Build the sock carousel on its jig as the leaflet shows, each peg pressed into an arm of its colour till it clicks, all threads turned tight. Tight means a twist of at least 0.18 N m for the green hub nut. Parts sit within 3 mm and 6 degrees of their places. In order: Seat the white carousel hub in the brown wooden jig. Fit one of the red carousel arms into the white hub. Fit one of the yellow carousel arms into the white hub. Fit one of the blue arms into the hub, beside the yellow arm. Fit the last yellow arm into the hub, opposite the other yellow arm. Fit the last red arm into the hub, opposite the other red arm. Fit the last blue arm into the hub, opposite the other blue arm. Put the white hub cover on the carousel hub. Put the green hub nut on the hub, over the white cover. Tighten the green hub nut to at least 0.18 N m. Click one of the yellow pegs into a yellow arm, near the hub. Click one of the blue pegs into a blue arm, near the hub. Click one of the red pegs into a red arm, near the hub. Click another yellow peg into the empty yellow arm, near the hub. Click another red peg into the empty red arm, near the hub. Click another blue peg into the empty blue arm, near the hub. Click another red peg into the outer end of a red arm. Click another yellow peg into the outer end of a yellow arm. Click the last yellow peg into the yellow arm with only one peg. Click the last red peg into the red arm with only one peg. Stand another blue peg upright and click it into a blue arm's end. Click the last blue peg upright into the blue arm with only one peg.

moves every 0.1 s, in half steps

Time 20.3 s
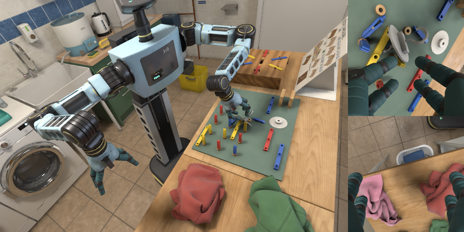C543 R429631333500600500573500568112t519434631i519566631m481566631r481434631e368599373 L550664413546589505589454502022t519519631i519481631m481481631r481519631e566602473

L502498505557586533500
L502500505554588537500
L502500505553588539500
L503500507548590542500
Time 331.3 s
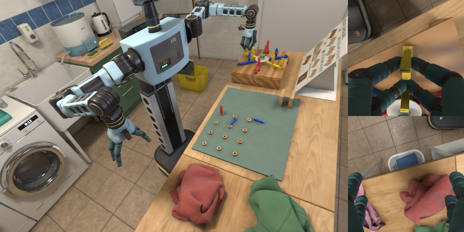C543 R438631356500600500573500568112t519434631i519566631m481566631r481434631e377599396 L599661561496600500585503552004t519510629i519490630m481496630r481505630e532598591

L501508502
L501500502
L501496502
L501492502
hold
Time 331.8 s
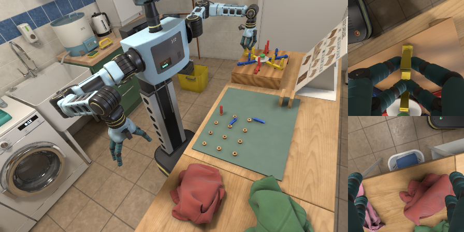C543 R439631357500600500573500568112t519434631i519566631m481566631r481434631e377599396 L599661561496600499585504552005t519511629i519490630m481496630r481505630e531598591

hold
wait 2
L498498501
hold
hold
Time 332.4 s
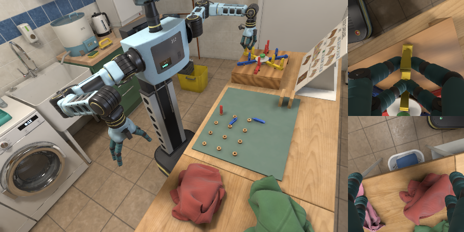C543 R439631357500600500573500568112t519434631i519566631m481566631r481434631e377599396 L599660561496600499585504552005t519511629i519490630m481496630r481505630e531597591

hold
hold
L496498502
hold
hold
L498498501
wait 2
L498500501t500486494i500523488m500522487r500479487
L498504501t499500500i500501500m500499500r500499500
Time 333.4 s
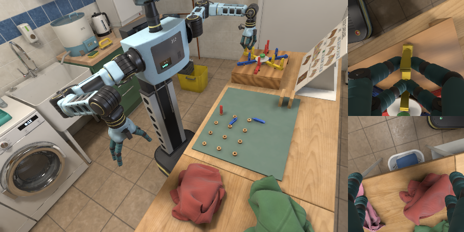C543 R439631357500600500573500568112t519434631i519566631m481566631r481434631e377599396 L599660561496600499585504552005t519511629i519489630m481496630r481505630e531597591

Lt500502500i500498500m500498500r500502500
Lt500504500i500496500m500496500r500504500
Lt500506500i500495500m500490500r500509500
L500496500t500507501i500494500m500490500r500509500
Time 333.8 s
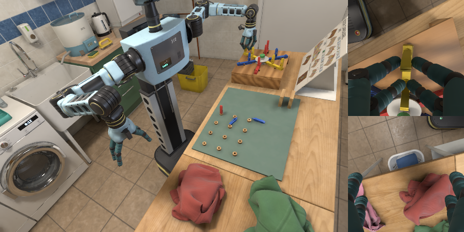C543 R439631357500600500573500568112t519434631i519566631m481566631r481434631e377599396 L599660561496600499585504552014t518516630i519485631m481490631r481510630e531597591

L498476501t500503501i500496500m500492500r500508500
L498452501t500500501i500498500m500495500e497504499
L495432494500502500500r500503500
L492426482500504500500
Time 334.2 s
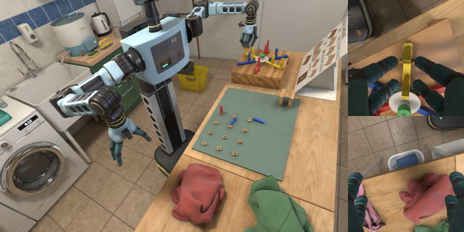C543 R439631357500600500573500568112t519434631i519566631m481566631r481434631e377599396 L599654561497600499585503552021t518518631i519481631m481482631r481518630e531598592

L478444453500512500500
L465468419500520500500
L451488384498528501500e522500496
L439498363498534501500e534504489
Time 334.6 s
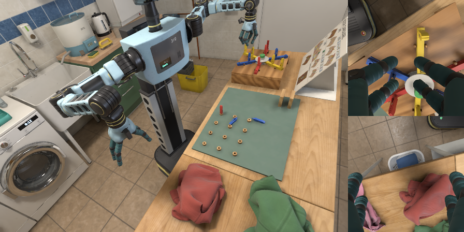C543 R438631357500600500573500568112t519434631i519566631m481566631r481434631e377599396 L594647549497600500590503544020t518518631i519481631m481482631r481519630e532596591

L432502351497538499500e546506481
L426506349497538499500e562502476
L425516350497538499500e578498464
L422526353498538501500e591496454
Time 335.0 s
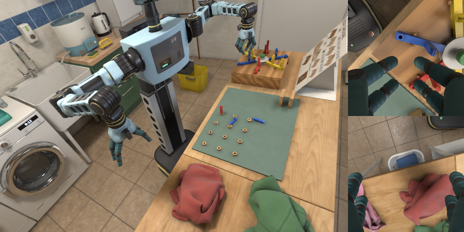C543 R439631357500600500573500568112t519434631i519566631m481566631r481434631e377599396 L582648524498600500597502523020t518518631i519481631m481482631r481519630e542597587

L420532354498538501500e604498439
L418534355496538500500e610502419
L414532357496538500500
L413534357496538500500
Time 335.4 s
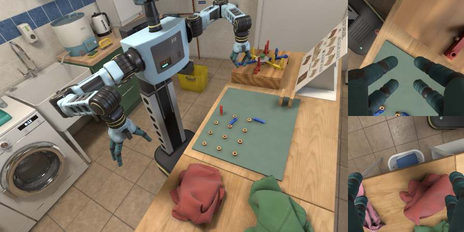C543 R439631357500600500573500568112t519434631i519566631m481566631r481434631e377599396 L569653499499600501600501501020t518518631i519481631m481482631r481519630e561597574

L409532359498538501500
L409534359498538501500e594514331
L406534363497538499500e573512319
L404534363497538499500e551516314
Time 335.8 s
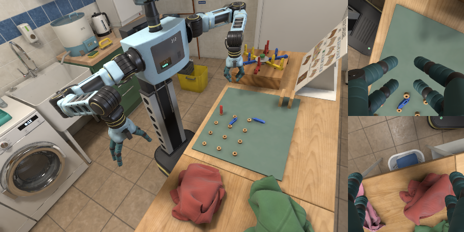C543 R439631356500600500573500568112t519434631i519566631m481566631r481434631e377599396 L556658478499600501598501481020t518518631i519481631m481482631r481519630e578599547

L402532367497538499500e526524312
L401532370496538500500e504522318
L405534379496536500500e485526333
L416534393496530500500e475522360
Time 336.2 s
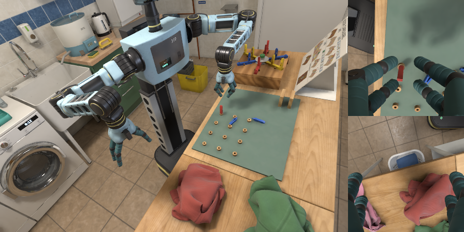C543 R438631356500600500573500568112t519434631i519566631m481566631r481434631e377599396 L538665452500600501591500458020t518518631i519481631m481482631r481519630e580603515

L439538425498522501500
L463540458
L482532484498506501500
L494518496
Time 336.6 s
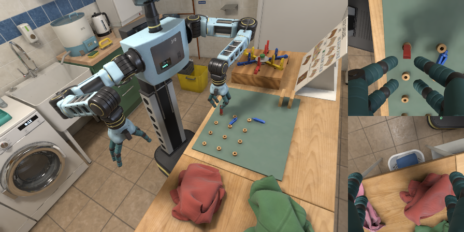C543 R438631356500600500573500568112t519434631i519566631m481566631r481434631e377599396 L530671442500600502586501449020t518518631i519481631m481482631r481519630e576606502

hold
hold
hold
hold
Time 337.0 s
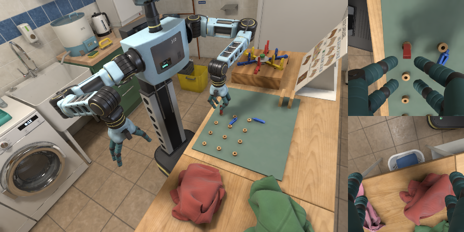C543 R438631356500600500573500568112t519434631i519566631m481566631r481434631e377599396 L530672442500600501586500449020t518518631i519481631m481482631r481519630e576607502

hold
L502500504
hold
L502500504
hold
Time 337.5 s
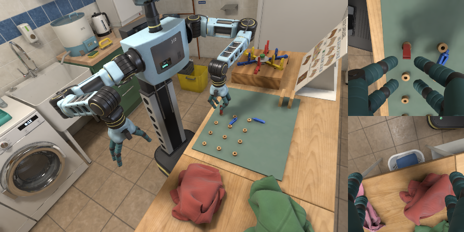C543 R438631356500600500573500568112t519434631i519566631m481566631r481434631e377599396 L530672442500600501586500449020t518518631i519481631m481482631r481519630e576607502

hold
L499516503498502501500
L501534502t500496500i500505500m500504500r500497500
L501546502
L502546504t500496500m500504500
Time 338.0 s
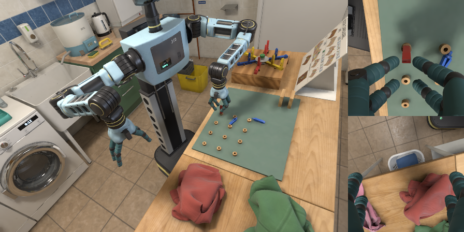C543 R438631356500600500573500568112t519434631i519566631m481566631r481434631e377599396 L530676442500600500586500448014t518515631i519485631m481484631r481517630e576609502

L501530502t500496500i500505500m500504500r500497500
L499516503t500496500i500505500m500504500r500497500
Lt501500500i500502500m500504500
Lt500501500i500499500m500504501r500497501
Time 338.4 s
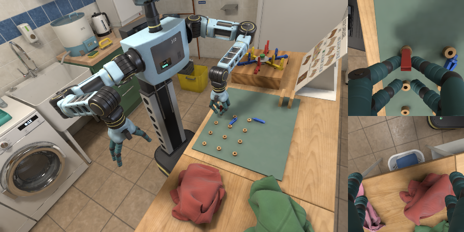C543 R438631356500600500573500568112t519434631i519566631m481566631r481434631e377599396 L530680442500600500585500448009t518513631i519487631m481488631r481514630e576611502

Lm500504501r500497501
Lm500505500r500496501
Lm500505500r500495500
Lr500494500
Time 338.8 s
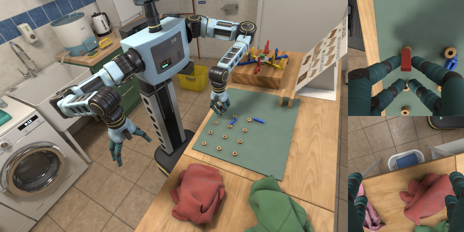C543 R438631356500600500573500568112t519434631i519566631m481566631r481434631e377599396 L530680442500600500586500448011t518514631i519486631m481493631r481510631e576611502

L500488504r500494500
L502466504t500488495i500518492m500517491r500484491
L509448511t500477488i500534480m500532477r500469478
L523442527t500471482i500541468m500541464r500461466
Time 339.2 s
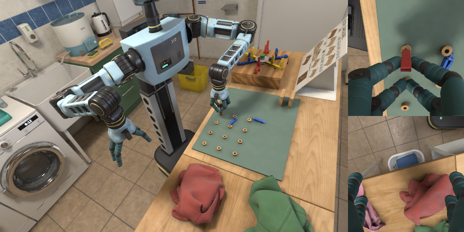C543 R438631356500600500573500568112t519434631i519566631m481566631r481434631e377599396 L531676442500600500586500448006t518511630i519489631m481496631r481506631e576609503

L546446552m500539465
L573454579i500540469
L593460598
L605462610e510466656
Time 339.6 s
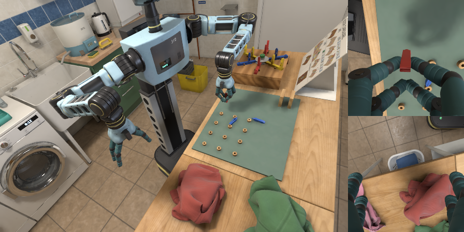C543 R438631356500600500573500568112t519434631i519566631m481566631r481434631e377599396 L541668453500600499585500448005t518510629i519489630m481496631r481505630e580604519

L608462616
L611460617
L609462617
L611462618504498498500
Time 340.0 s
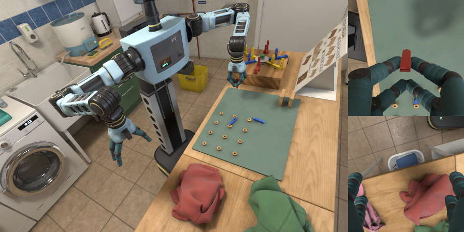C543 R438631357500600500573500568112t519434631i519566631m481566631r481434631e377598397 L560661472499600499585500448005t518510629i519489630m481496631r481505630e578599547

L611462618
L611462618
L604464611e438496590
L592472601e446500569
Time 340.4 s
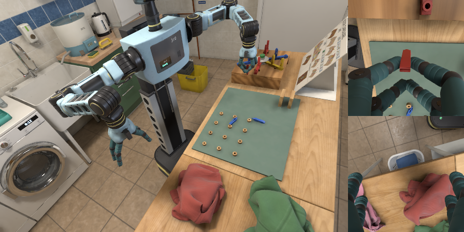C543 R438631357500600500573500568112t519434631i519566631m481566631r481434631e377598396 L579655491500600500586500449005t518510629i519489630m481496631r481505630e567597567

L573488579e462502546
L548510553e477502526
L527520530e488502512
hold
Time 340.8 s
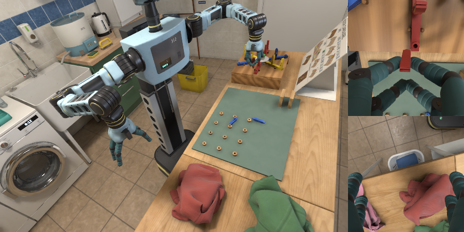C543 R439631357500600500573500568112t519434631i519566631m481566631r481434631e377599396 L588654501500600500586500449005t518510629i519489630m481496631r481505630e562597573

Lt500474484i500540468
hold
hold
L507502497501498502500
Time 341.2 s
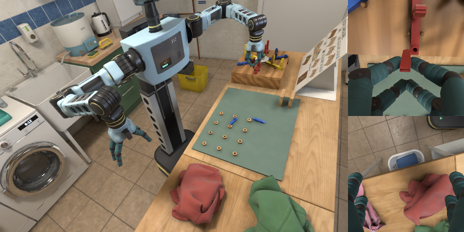C543 R439631357500600500573500568112t519434631i519566631m481566631r481434631e377599396 L589655502500600501586500449005t518510629i519489630m481496631r481505630e562597573

L514506492503498503500
L519508489504498505500
L517508490504498505500
L512506492503498503500
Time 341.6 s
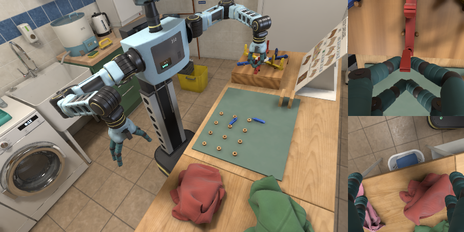C543 R439631356500600500573500568112t519434631i519566631m481566631r481434631e377599396 L593657500497600503587504450005t518510629i519489630m481496631r481505630e565597570

L507506497
L502506499
L500506500500500500500
L498510501
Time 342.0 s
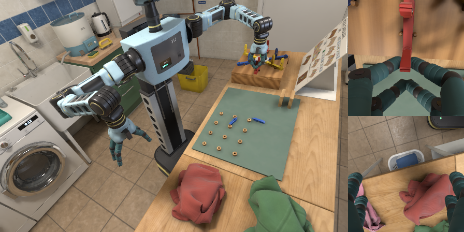C543 R439631357500600500573500568112t519434631i519566631m481566631r481434631e377599396 L593658500497600504587505450005t518510629i519489630m481496631r481505630e566598568

L499514503
L499516503
L499520503
L499522503
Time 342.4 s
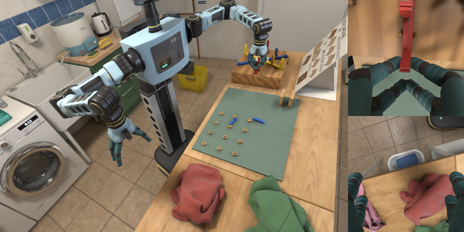C543 R438631357500600500573500568112t519434631i519566631m481566631r481434631e377599396 L593660500497600504587504450005t518510629i519489630m481496631r481505630e566598568

L501524502
L501522502
hold
hold
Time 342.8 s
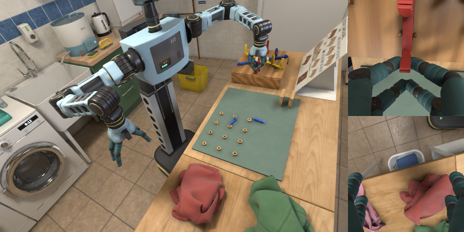C543 R438631356500600500573500568112t519434631i519566631m481566631r481434631e377599396 L593661500498600504587504451004t518510629i519489630m481496631r481505630e566598568

hold
L500508504
L500500504
L500496504
L499492503
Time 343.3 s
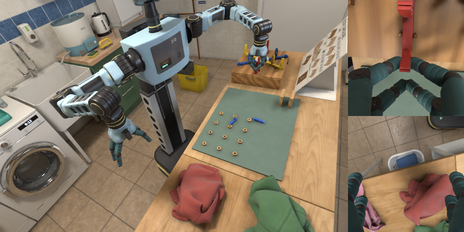C543 R439631356500600500573500568112t519434631i519566631m481566631r481434631e377599396 L593661500497600504587505450005t518510629i519489630m481496631r481505630e566598568

hold
hold
hold
hold
hold
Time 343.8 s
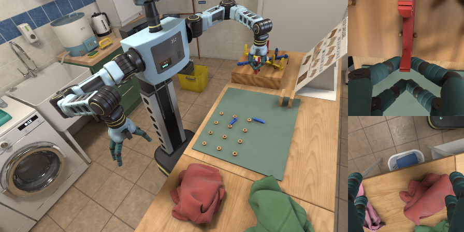C543 R439631357500600500573500568112t519434631i519566631m481566631r481434631e377599396 L593660500497600504587505450005t518510629i519489630m481496631r481505630e566598568

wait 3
L498498501
hold
hold
L498500501t500486493i500523488m500523486r500478487
L498502501t500501500i500501500m500499500r500499500
L498504501t500502500i500498500m500498500r500502500
Lt500503500i500496500m500496500r500504500
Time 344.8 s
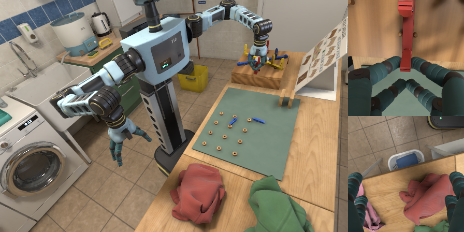C543 R439631357500600500573500568112t519434631i519566631m481566631r481434631e377599396 L593661500497600504587505450010t518513630i519487631m481493631r481508631e566598568

Lt500506500i500494499m500489499r500510499
L498496501t500508501i500493500m500489500r500510500
L499478503t500505501i500497500
L498456501500502500500i500498500m500494500r500506500
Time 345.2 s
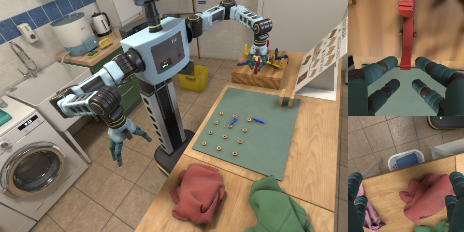C543 R439631357500600500573500568112t519434631i519566631m481566631r481434631e377599396 L593659500497600504587505450022t518520630i519481631m481483631r481517631e566598568

L495434498500506500500
L491428489502516499500r500502500
L479448472503538497500
L466476454506562495500
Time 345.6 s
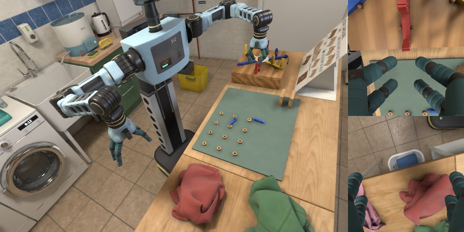C543 R438631357500600500573500568112t519434631i519566631m481566631r481434631e377599396 L591649497499600505579504439023t518520631i519481631m481480631r481520631e567597567

L454504438509584496500e537498446
Re497494499 L447520427513596494500e543496430
L444528420514604496500e546498417
L442528421516604497500e546502408
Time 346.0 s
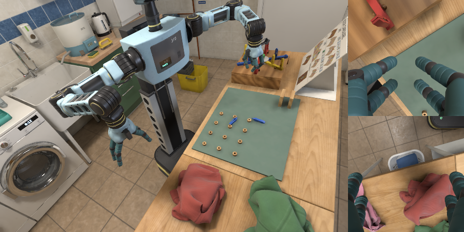C543 R439631356500600500573500568112t519434631i519566631m481566631r481434631e377598396 L582652484506599511534509406023t518520631i519480631m481480631r481520631e574597556

L442528421517604499500e540504400
L443528423520604500500e534504392
L443528423523604503500
L442528421524604504500
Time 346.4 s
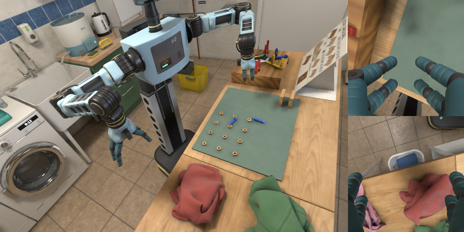C543 R439631356500600500573500568112t519434631i519566631m481566631r481434631e377599396 L573657471515597518473522406023t518520631i519480631m481480631r481520631e580597538

L442530421527602507500
L442530421528602509500
L442530421531600510500
L443528423532600512500
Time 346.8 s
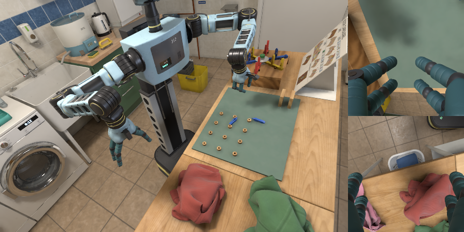C543 R438631356500600500573500568112t519434631i519566631m481566631r481434631e377599396 L563662457523594524425533443023t518520631i519480631m481480631r481520631e580599516

L444528422534600513500
L444530422537598514500e456502375
L443530423538598516500e447486375
Re500498500 L443530423541596517500e436488380
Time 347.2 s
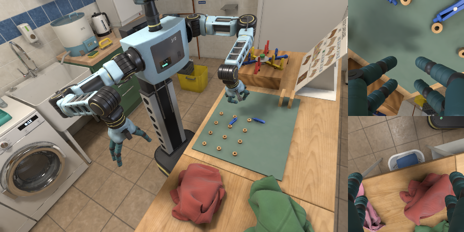C543 R438631356500600500573500568112t519434631i519566631m481566631r481434631e377598397 L554667443531590530405532503023t518520631i519480631m481480631r481520631e574600494

L444528422541594518500
L446526421544592519500
L446532426545588521500
L449536433542580520500
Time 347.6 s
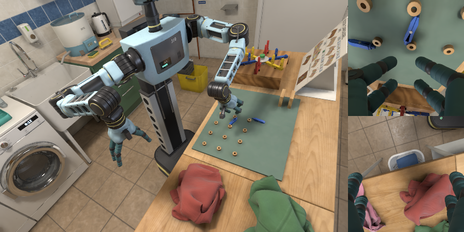C543 R438631356500600500573500568112t519434631i519566631m481566631r481434631e377599396 L544672430539585536419512558023t518520631i519480631m481480631r481520631e560601476

L463540453532560516500
L479542472518536510500
L493532490
L499518498501506502500
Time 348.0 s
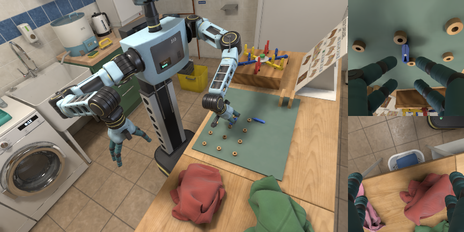C543 R438631356500600500573500568112t519434631i519566631m481566631r481434631e377599396 L541679424542583537433500575023t518520631i519480631m481480631r481520631e550606468

hold
hold
hold
hold
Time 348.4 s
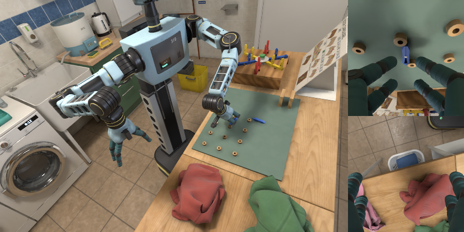C543 R438631356500600500573500568112t519434631i519566631m481566631r481434631e377599396 L541679424542583537434500575023t518520631i519480631m481480631r481520631e550606468

hold
L502498505
hold
hold
L502500504
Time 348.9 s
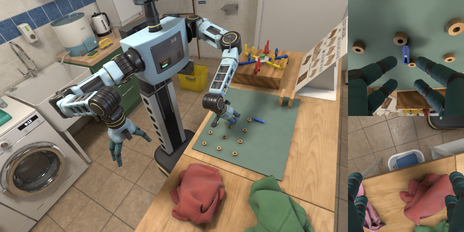C543 R438631356500600500573500568112t519434631i519566631m481566631r481434631e377599396 L541679424542583537434500575023t518520631i519480631m481480631r481520631e550606469

hold
hold
L506508508495498504500
L512520512493498508500
L516528517491496509500
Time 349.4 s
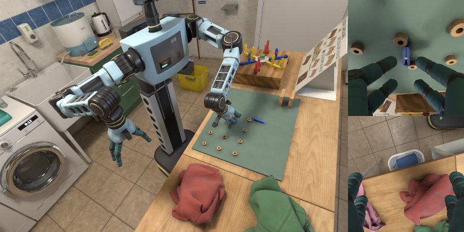C543 R438631356500600500573500568112t519434631i519566631m481566631r481434631e377599396 L542681425539585535433500574023t518520631i519480631m481480631r481520631e552606470

L518532520494498507500
L517532518
L512528517499500503500
L509518511
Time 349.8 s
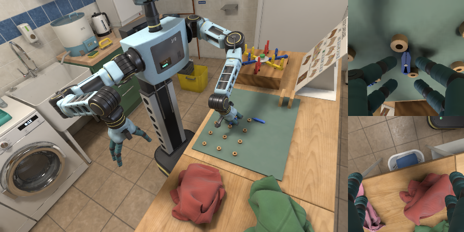C543 R438631356500600500573500568112t519434631i519566631m481566631r481434631e377599396 L545687428537587534433500574023t518520631i519480631m481480631r481520631e555608473

hold
L502502504
Lt500496500i500504500m500505500r500496500
hold
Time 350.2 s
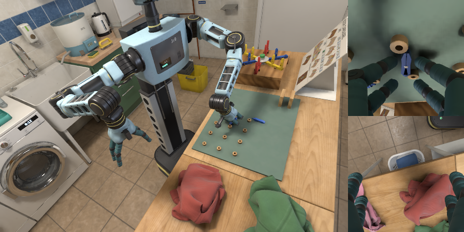C543 R438631356500600500573500568112t519434631i519566631m481566631r481434631e377599396 L545687428537587534433500574019t518518631i519482631m481482631r481518631e555609473

Lt500496500r500496500
Lt500496500i500504500m500505500r500496500
Lt500496500r500496500
Lt500496500i500504500m500505500r500496500
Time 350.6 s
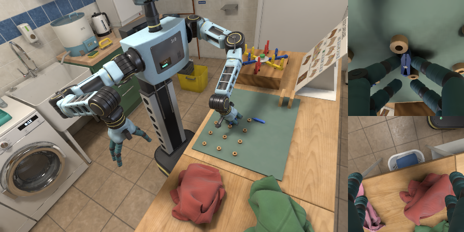C543 R438631356500600500573500568112t519434631i519566631m481566631r481434631e377599396 L545687428537587534433500574011t518513631i519486631m481487631r481513631e555609473

Lt500498500i500501500m500505500r500496500
Lt500501500i500499500m500505500r500496500
Lm500505500r500496500
Lm500505500r500496500
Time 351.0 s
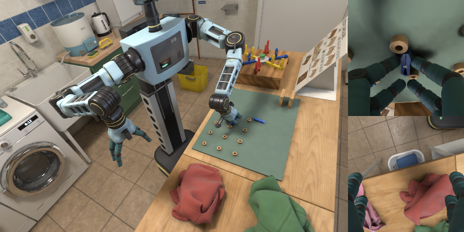C543 R438631356500600500573500568112t519434631i519566631m481566631r481434631e377599396 L545687428537587534433500574013t518514631i519485631m481493631r481509631e555609473

Lr500496500
Lr500496500
Lt500496499i500507498m500506497r500494497
Lt500496500i500504500m500502499r500496499
Lt501500500i500499500r500499499
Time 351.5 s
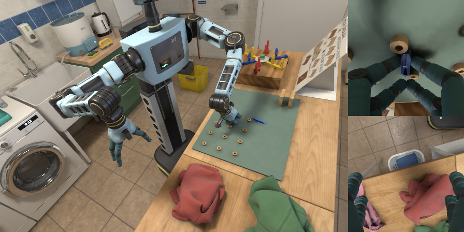C543 R438631356500600500573500568112t519434631i519566631m481566631r481434631e377599396 L545687428537587534433500574010t518513631i519486631m481494631r481507631e555609473

Lt500497499i500506498m500508497r500492497
Lt500492496i500513494m500515493r500486493
Lt500489495i500517492m500519490r500481490
Li500516493
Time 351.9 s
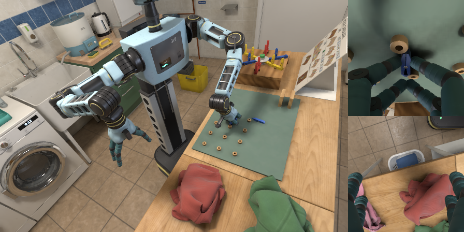C543 R438631356500600500573500568112t519434631i519566631m481566631r481434631e377599396 L545687428537587534433500574008t518512630i519487630m481495631r481506631e555609473

hold
hold
L499478503r500482491
L499454503
L499428498496500502500
